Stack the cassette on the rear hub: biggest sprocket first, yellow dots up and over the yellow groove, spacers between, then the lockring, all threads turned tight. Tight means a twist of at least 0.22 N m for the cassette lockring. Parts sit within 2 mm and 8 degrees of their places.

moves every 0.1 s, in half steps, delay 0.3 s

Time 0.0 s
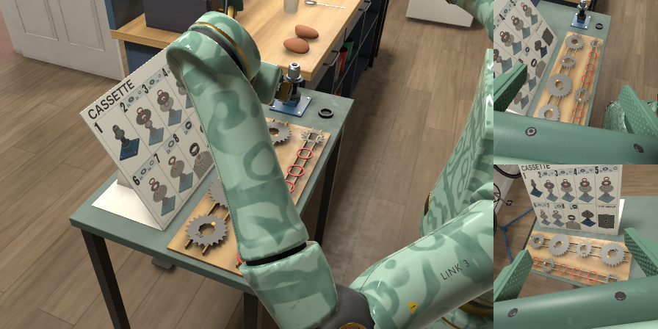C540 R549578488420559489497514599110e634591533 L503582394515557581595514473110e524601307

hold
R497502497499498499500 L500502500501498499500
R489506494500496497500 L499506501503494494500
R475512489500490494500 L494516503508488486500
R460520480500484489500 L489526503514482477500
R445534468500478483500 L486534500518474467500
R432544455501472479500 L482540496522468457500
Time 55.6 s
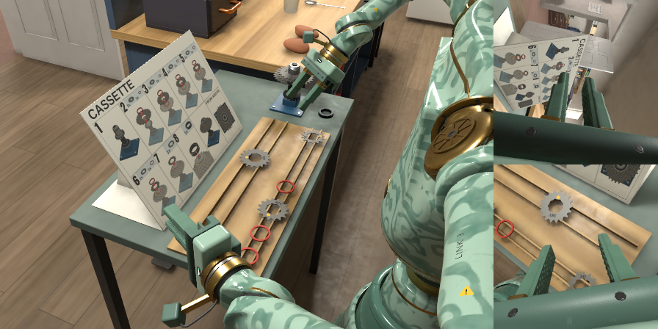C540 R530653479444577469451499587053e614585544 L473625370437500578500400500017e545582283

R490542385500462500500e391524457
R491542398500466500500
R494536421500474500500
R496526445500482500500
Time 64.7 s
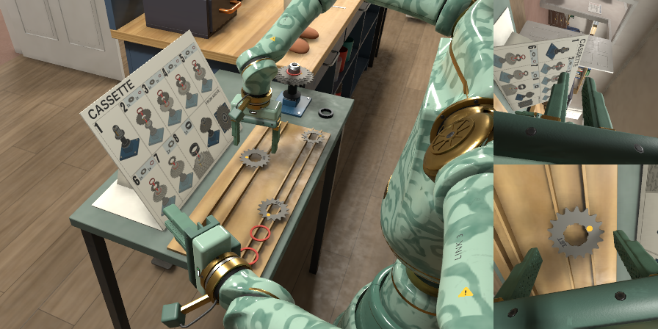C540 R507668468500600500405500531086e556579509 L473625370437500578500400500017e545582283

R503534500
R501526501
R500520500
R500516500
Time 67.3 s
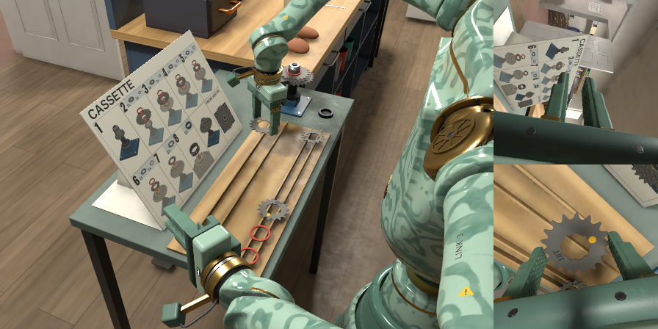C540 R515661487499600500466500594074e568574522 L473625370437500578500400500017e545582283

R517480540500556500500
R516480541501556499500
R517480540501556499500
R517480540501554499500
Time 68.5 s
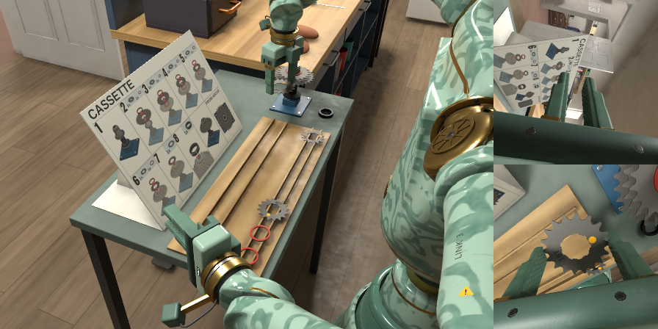C540 R525649512500600500578500563074e589570535 L473625370437500578500400500017e545582283

R517490540500554500500
R517492540500554500500
R517492540501556499500
R517494540501556499500
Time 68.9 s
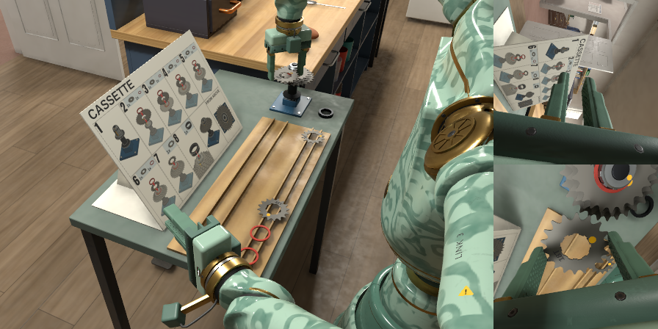C540 R528646521500600500597500525074e596569538 L473625370437500578500400500017e545582283

R517498540501556499500e527520513
R516500541500556500500
R516502541500554500500
R514500537501552499500
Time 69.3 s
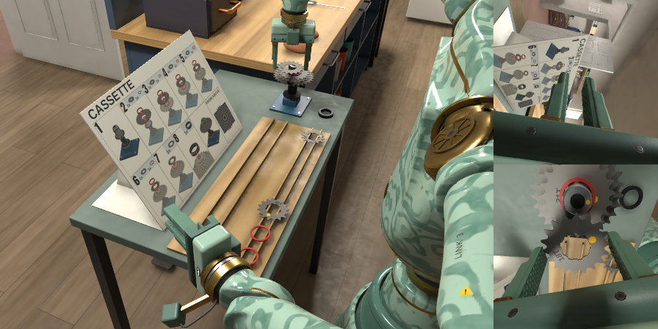C540 R532645529500600500598500482074e601571540 L473625370437500578500400500017e545582283

R514502531501546499500
R511506523501532501500
R507510516501520501500
hold
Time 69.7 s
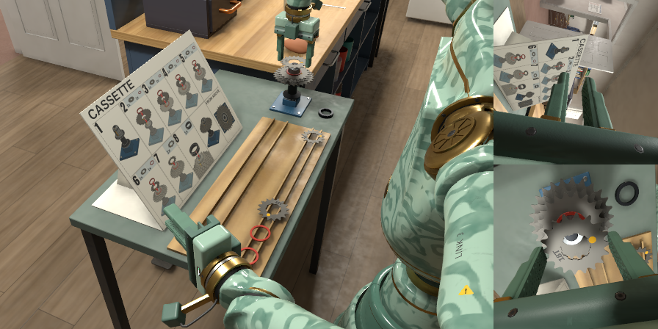C540 R535646538500600500582500443074e605574542 L473625370437500578500400500017e545582283

hold
hold
hold
R499502496
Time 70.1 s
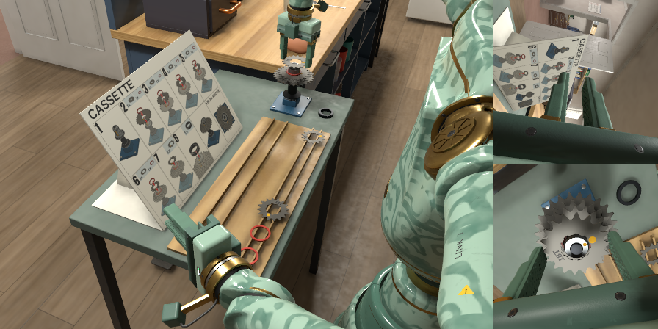C540 R536647540500600500579500438074e606575542 L473625370437500578500400500017e545582283

R497504494
R497506494
R499508499
R500510500
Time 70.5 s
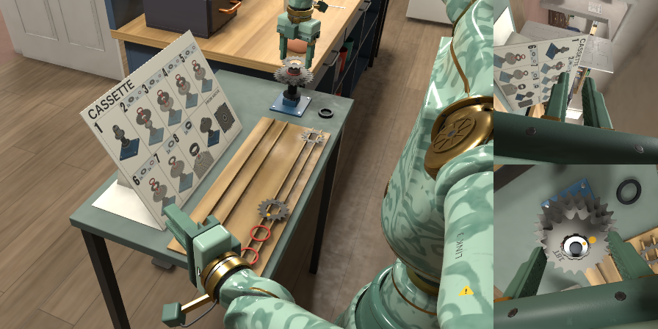C540 R535648539500600500579500439074e606575542 L473625370437500578500400500017e545582283

R500510500
R501510499
R501512499
R500514500
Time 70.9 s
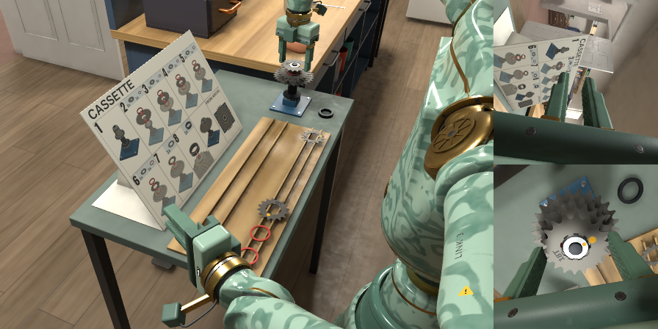C540 R535650539500600500579500439074e605576542 L473625370437500578500400500017e545582283

R501516501
R501510499
hold
hold
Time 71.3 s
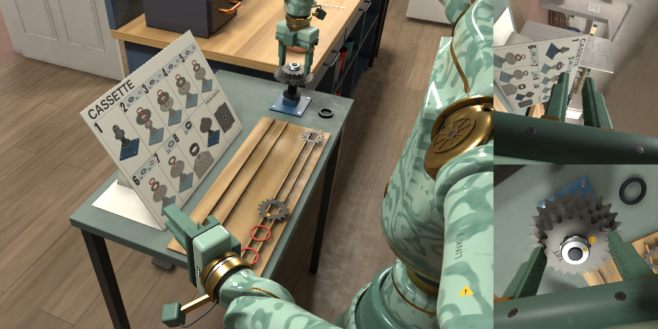C540 R535653539500600500579500439074e605577542 L473625370437500578500400500017e545582283

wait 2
R501500501499502499512
hold
R500498500500500500500
hold
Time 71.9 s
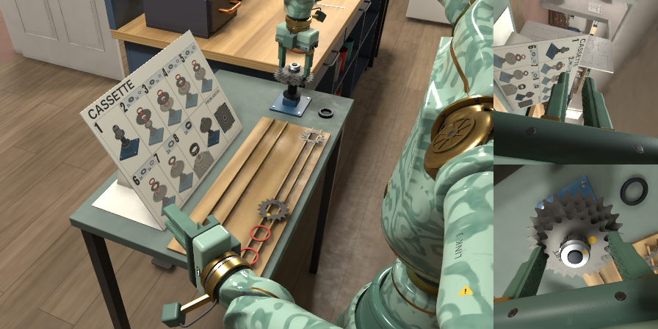C540 R535653539500600500579500439075e604578542 L473625370437500578500400500017e545582283

R500484500
R501458499
R498450476501490499467
R491464438507470496500
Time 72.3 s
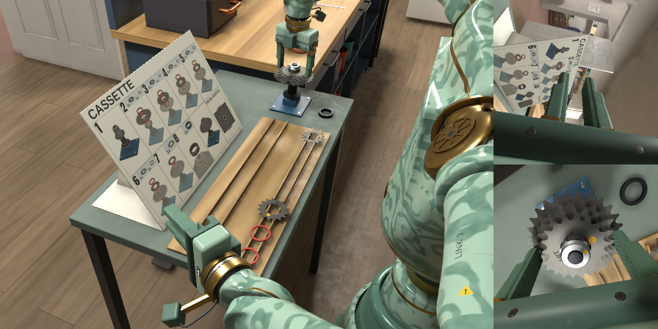C540 R535652539500600500579500438086e605577542 L473625370437500578500400500017e545582283

R484482405511456494500e453470482
R483496387511450494500e442470476
R484504383511446494500
R484510383513444496500
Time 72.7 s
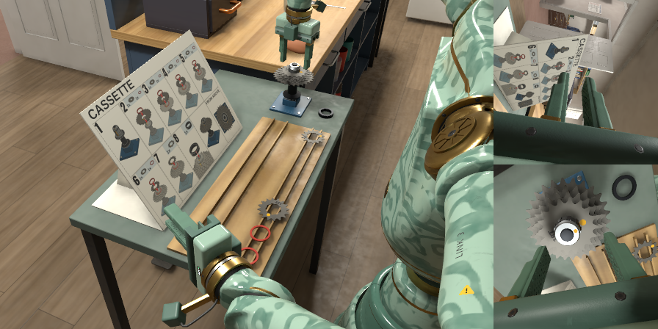C540 R534645530502600504587500451053e600571540 L473625370437500578500400500017e545582283

R483514381514444497500
R480516381514446500500
R480518381513446501500
R480518381511446503500
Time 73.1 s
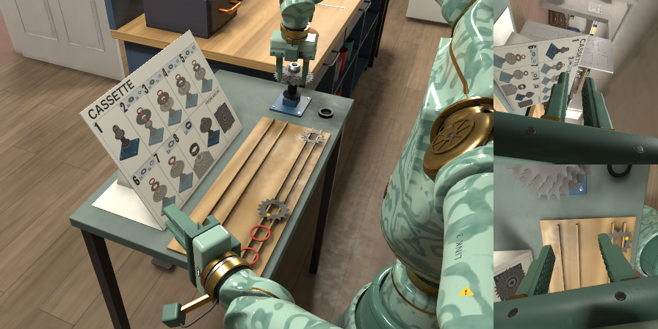C540 R529647501501599517600500495053e584567532 L473625370437500578500400500017e545582283

R478520380513444504500e415494413
R478520380513444507500
R477518378511446508500
R477518378511446508500
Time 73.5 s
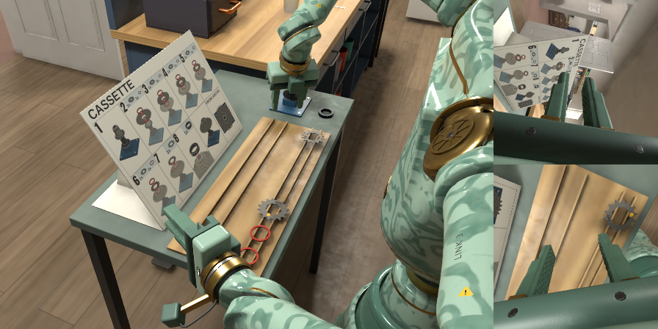C540 R525651475491596526594499535053e565566515 L473625370437500578500400500017e545582283

R474518378510444510500
R473518377509444511500
R475518377507446513500
R477520376506446514500
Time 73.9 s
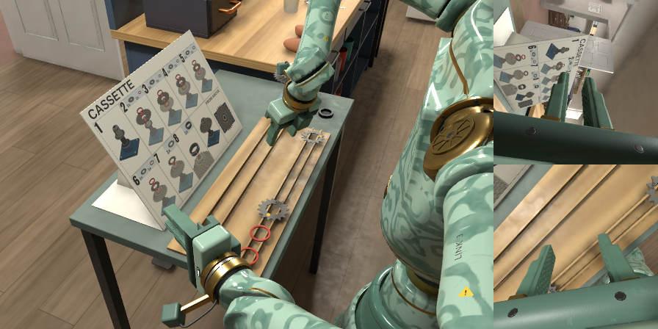C540 R520655452476593529575499566053e551568493 L473625370437500578500400500017e545582283

R475524380504448516500e484520402
R477530387503450514500e490528414
R483532407501458513500e493544439
R487528434501470510500e496542465
